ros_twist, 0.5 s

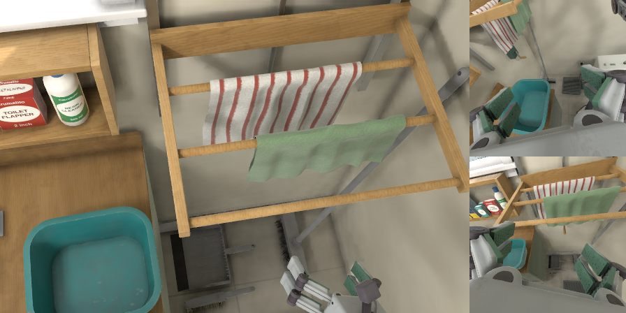R 371 -467 547, 83 13 -54, -11 -91 -40, 112. L 341 5 416, 29 -77 -57, -94 -35 -2, 112. Camera 184 -239 1428, 42 -13 -90, -18 -98 6

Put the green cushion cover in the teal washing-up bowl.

right_twist: {linear: {x: 0.055, y: -0.036, z: 0.009}, angular: {x: -0.15, y: -0.09, z: 0.06}}
right_gripper: {position: 0.076}
left_twist: {linear: {x: 0.001, y: -0.001, z: -0.001}, angular: {x: 0.00, y: 0.00, z: 0.00}}
left_gripper: {position: 0.112}
